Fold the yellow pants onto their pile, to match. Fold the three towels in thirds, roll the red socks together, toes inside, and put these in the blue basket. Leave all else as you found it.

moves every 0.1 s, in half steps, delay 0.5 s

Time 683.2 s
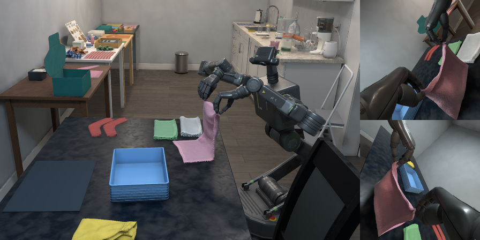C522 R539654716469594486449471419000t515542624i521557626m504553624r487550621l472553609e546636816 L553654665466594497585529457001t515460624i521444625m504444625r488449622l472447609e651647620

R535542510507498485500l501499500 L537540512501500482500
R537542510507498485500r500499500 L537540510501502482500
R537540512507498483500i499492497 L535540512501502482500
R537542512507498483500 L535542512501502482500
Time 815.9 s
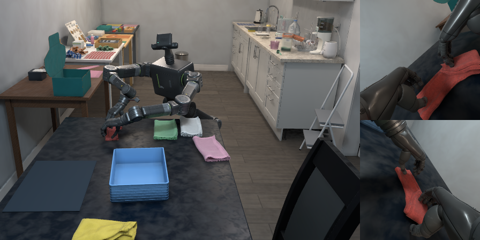C522 R407712755495600494433492426064t515507624i521587625m504587625r487587622l472589609e385654844 L403711717467594506593534485029t515475624i521431625m504431625r488431622l472429609e507674749

hold
Lt500502500
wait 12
Rt500501500i500499500m500499500r500499500l500499500
R505500505l500501500
R509502508498500502500t501502500i500497500m500497500r500497500l500499500
R511502510t501505500m500499500r500494500l500494500
R508500511t500503500i500497500m500498500r500498500l500498500 Lt499501500
R508498511t500504500r500495500l500495500
R508498511t500508500i500495500m500497500r500496500l500496500
R508498511498500502500t500502500i500497500m500496500r500498500l500498500
R508498511t500504500i500497500m500498500r500497500l500497500
R508498513t500499500i500498500m500498500r501500500l500500499
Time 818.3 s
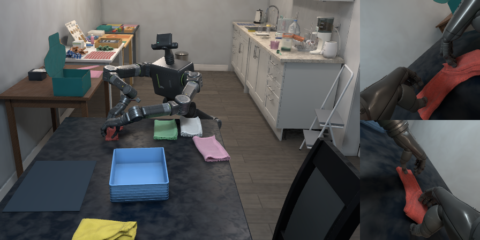C522 R409713756494600493433491426061t515509624i521585625m504585625r487584622l473587610e385654844 L403711717467594506593534485029t515475624i521431625m504431625r488431622l472429609e507674749

R506498513t500501500i500499500m500499500r500497500l500497500 Lt500502500
R506498511t500507500i500496500m500498500r500497500l500497500
R506498511498500502500t500501500m500496500r500499500l500499500
Rt500504500m500498500r500498500l500498500
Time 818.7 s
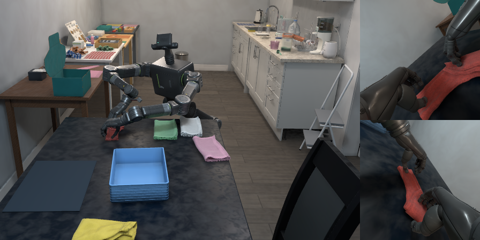C522 R411713758494600493433490427051t515516624i521581625m504583625r487579622l472581610e385654844 L403711717467594506593534485029t515475624i521431625m504431625r488431622l472429609e507674749

R503498505t500497500m500498500r500501500l500501500
Rm500498500
hold
hold
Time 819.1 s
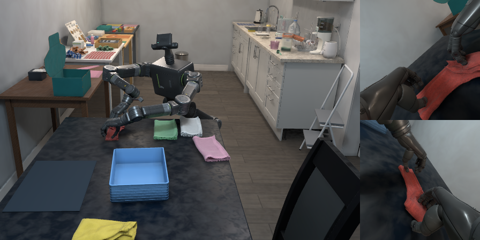C522 R412713760493599492433490427049t515517624i521580625m504581625r487577622l472579609e384654845 L403711717467594506593534485029t515475624i521431625m504431625r488431622l472429609e507674749

hold
hold
R504494501495506505500t500498500i499502500m500502500r500503500l500503500
R506492499490512511500t500497500i499503500m500504500l500504500
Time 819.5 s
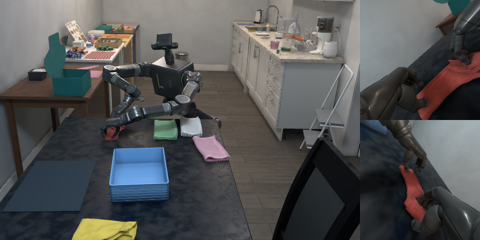C522 R413713760492599491433488427046t515517624i521577625m504577625r487577622l472579609e384654845 L403712717467594506593534485030t515476624i521431625m504431625r488431622l472429609e507674749

R509490497488516514500t500495500i500505500m500505500r500505500l500505500e522494477 Lt500501501
R507490497488516514500t500497500i500502500m500502500r500502500l500502500
R502492498492512509500t500495500i500504500m500504500r500504500l500504500
R498496498498506502500t500498500i500502500m500502500r500502500l500502500
R494498497503502496500t500495500i500505500m500505500r500505500l500505500 Lt499501500
R494500497505500495500t500498500i500502500m500502500r500502500l500501500
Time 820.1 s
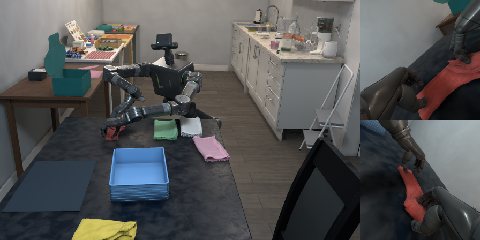C522 R413712760489599489431484430049t515515624i521579625m504579625r487579622l472582609e385654843 L403711717467594506593534485030t515476624i521431625m504431625r488431622l472429609e507674749

R497500495t500494500i500505500m500505500r500506500l500504499
R497500495503500496500r500504500
R496500497506500491500l501502500 Lt500502500
R496504499510500487500t500499500
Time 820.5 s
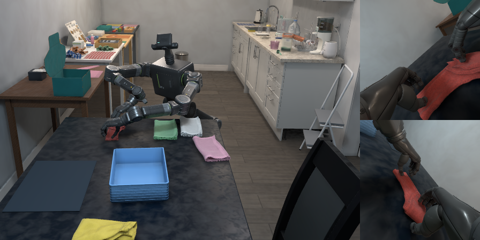C522 R413711759482597484426476437058t515511624i521583625m504583625r487583622l472586609e388653840 L403711717467594506593534485029t515475625i521431625m504431625r488431622l472429609e507674749

R496506499512500486500l501500500
R498504500512500486500t500502500i500498500m500498500r500498500l500499500
R501500504t500506500i500497500m500499500r500494500l499496500
R507500509t500503500m500498500r500498500l499499500
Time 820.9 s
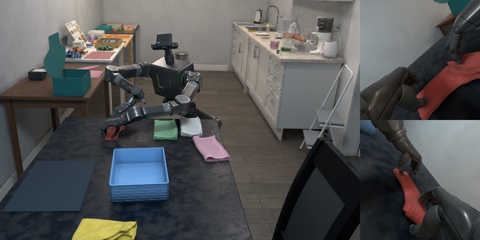C522 R413711758484598487426480436067t515506624i521588625m504588625r487589622l472590609e389654840 L403711717467594506593534485029t515475625i521431625m504431625r488431622l472429609e507674749

R512500514t500503500r500495500l499498499
R512498514t500508500i500495500m500497500r500495500l499499499
R512498512498500502500t500503500m500495500r500497500l500501499e500494500
R510498512t500504500i500495500m500495500r500497500l500499499
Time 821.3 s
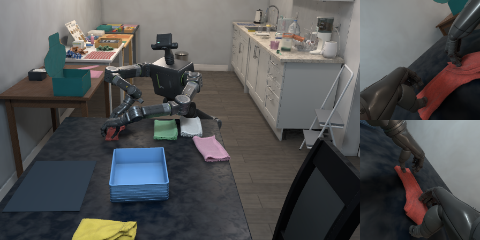C522 R413713757494600495424492435069t515505624i521589625m504589625r487589622l473589609e388655840 L403711717467594506593534485029t515475624i521431625m504431625r488431622l472429609e507674749

R512498512i500496500m500495500
R510498512t500502500i500499500m501500500r500497500l500496500
R510498512t501508500i500496500m500499500r500497500l500497500
R512498512500500502500t500504500i500495500m500495500r500496500l500496500
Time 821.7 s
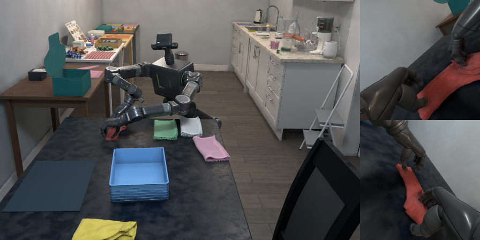C522 R414713759495600496424493435062t515510624i521586625m504587625r487583622l473583610e388655840 L403711717467594506593534485029t515475624i521431625m504431625r488431622l472429609e507674749

R512498512m500495500 Lt499501500
R512498512498498502500t500502500i500495500m500495500r500496500l500496500
R510498512t500502500i500495500m500495500
R510500512t500501500i500499500m500499500r500496500l500497500
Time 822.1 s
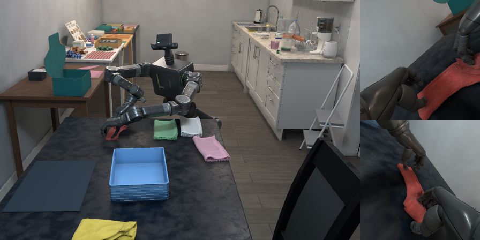C522 R416713761494600495424492435053t515514624i521582625m504582625r487580622l473582609e388654840 L403711717467594506593534485029t515475624i521431625m504431625r488431622l472429609e507674749

R507500509t500506500i500497500m500498500r500496500l500497500
Rt499500500i500499500r500499500l500499500
Rt500506499i500495499m500497499r500497500l500497500
R500498502t500498500i500498500m500498500r500502500l500502500
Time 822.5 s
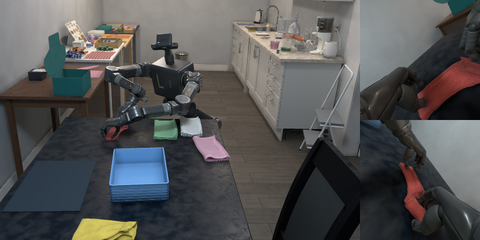C522 R419713763493600494425491435045t515518624i521578625m504578625r487576622l473578609e388654840 L403711717467594506593534485029t515475624i521431625m504431625r488431622l472429609e507674749

Rm500498500
hold
R500498502500502502500t500498500m500500501r500502500
R500496502495510507500i501500500m500501500l500501500
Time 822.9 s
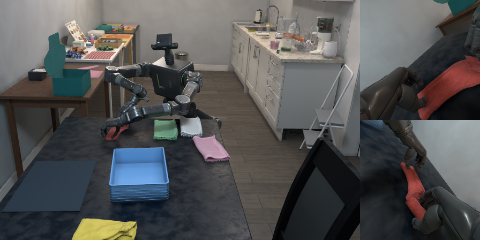C522 R420713764493600494425490435036t515523624i521574625m504575625r487571622l473573609e388654840 L403712717467594506593534485029t515475624i521431625m504431625r488431622l472429609e507674749

R500494500490522515500t500498500i501501500
R500492500487530518500l500501500
R500492498487530520500t500498500i500502500m500501500r500502500l500502500e540498468
R500492498489520518500t500498500m500502500l500502500e532502475
R501492496492510513500e519508485
R500496498494502509500t500498500i499502500m500502500r500502500l500502500e509516493 Lt500502501
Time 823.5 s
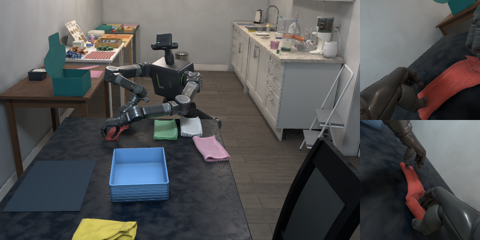C522 R420713764491599493424488437039t515520624i521574625m504574626r487575622l473576609e389654840 L403711717467594506593534485029t515475624i521431625m504431625r488431622l472429609e507674749

R501496496494500509500
R502494498495500507500m500501500e507512495
R502498500497500504500i500501500 Lt500501500
hold
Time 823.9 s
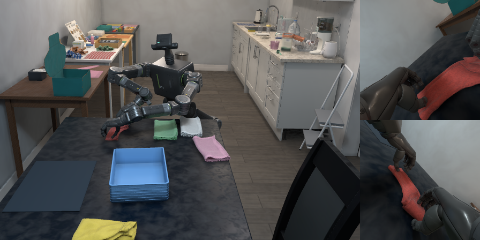C522 R420711763476596487416473453042t515518624i522575625m504575625r487576622l472578609e396654834 L403711717467594506593534485029t515475624i521431625m504431625r488431622l472429609e507674749

hold
hold
R502498502t500501500r500497500l500498500e500510500
R502500500t501506500i500497500m500499500r500495500l500495500e500518500
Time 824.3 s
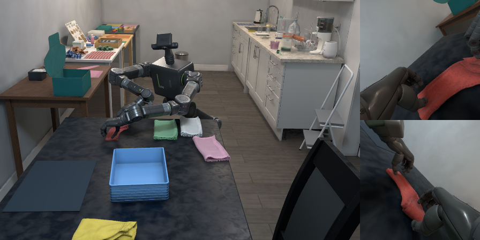C522 R420711762470594484417466456046t515517624i521577625m504577625r487578622l472580609e398656833 L403711717467594506593534485030t515476625i521431625m504431625r488431622l472429609e507674749

R504502499t500502500i500498500m500498500r500498500l500498500e500522500
Rt500504500i500495500m500495500r500494500l500495500e502520498
R504500499500498500500t500504500i500495500m500495500l500495500
R504500499i500495500m500495500r500494500e502520500
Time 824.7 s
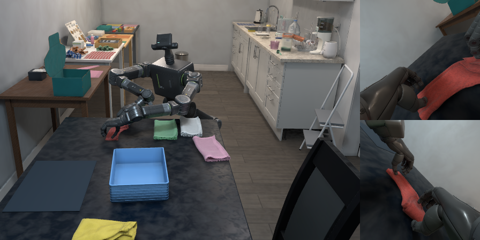C522 R420711762470594484417466455046t515516624i521578625m504578625r487578622l472580609e397657833 L403711717467594506593534485029t515475625i521431625m504431625r488431622l472429609e507674749

R502500498t500504500i500495500m500495500l500496500e502524500
R500502500t500504500i500495500m500495500r500496500l500495500e500524502
Ri500495500m500495500e498520502
R498500502t500504500i500495500m500495500r500496500l500496500
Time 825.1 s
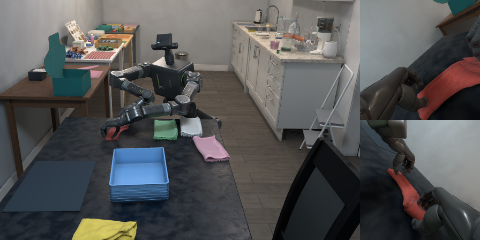C522 R420711761470594484417466455039t515520624i521574625m504574625r487572622l472575609e398660832 L403711717467594506593534485029t515475625i521431625m504431625r488431622l472429609e507674749

R496500501t500504500i500496500m500495500
Rt500504500i500495500m500495500r500495500l500495500 Lt500502500
R498500502497500506500t500504500i500496500m500496500e504514501
R500500502494500509500t500504500i500494500m500495500r500494500l500494500e506522499
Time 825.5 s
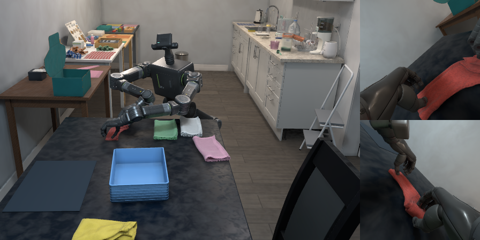C522 R421712761470594484418466455028t515525624i521568625m504568625r487567622l472569609e398664833 L403711717467594506593534485029t515475625i521431625m504431625r488431622l472429609e507674749

R502500502494500511500t500504500m500496500
R500498502494500511500t500504500i500494500m500495500r500494500l500495500e507518497 Lt500501500
R500498502494500511500t500505500i500494500m500495500r500494500l500494500
R500502502494500509500t500505500i500493500m500495500r500494499l500494500e506522501
